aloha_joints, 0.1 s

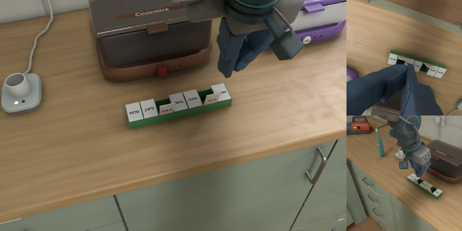R joints 4 39 96 3 30 -8, 680 -43 183, 27 1 -96, -1 100 1, 0. Torso joints 303. Camera 308 122 547, 63 -12 -77, -25 -97 -5
[0.077, 0.682, 1.667, 0.059, 0.517, -0.134, 0.00, 0.303]

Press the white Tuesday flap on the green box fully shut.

[0.087, 0.749, 1.683, 0.108, 0.347, -0.192, 0.00, 0.303]
